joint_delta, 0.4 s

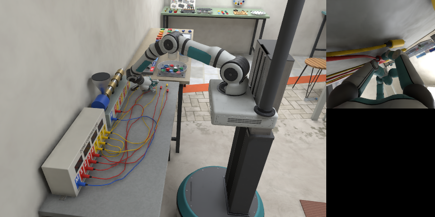R joints 26 72 66 130 -67 -46, 533 -423 13, -46 -56 -69, -43 -53 73, 38, tips 0 28 100, 12 0 143, 16 22 107, -17 21 107, -13 -1 143. Torso joints 736. Base. Camera 290 1096 872, 9 -82 -56, -99 -11 0

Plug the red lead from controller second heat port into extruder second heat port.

R500500500500499499501t500500500i483501489m500500501r500501500l517501489 B500500500
